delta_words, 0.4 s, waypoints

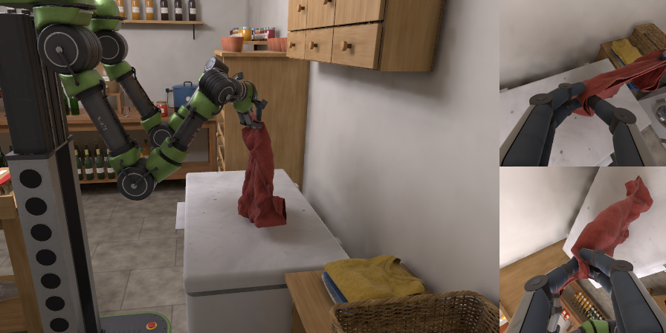R 24 239 1134, 33 77 54, -52 63 -58, 0, tips 0 -8 145, 12 3 147, -12 4 146. L -8 240 1333, 66 67 -33, -36 -10 -93, 0, tips 0 5 146, 12 -5 147, -12 -4 147. Base. Camera 1484, 0 32 95, 100 -1 0

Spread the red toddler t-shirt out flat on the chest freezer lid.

R left 48 up 12 near 3 tipaway 0t500528482i500476486m500479488 L left 49 up 12 away 2 tipnear 1 cw 1 tipright 1 open 1t500470480i500522487m500524487 B500501500
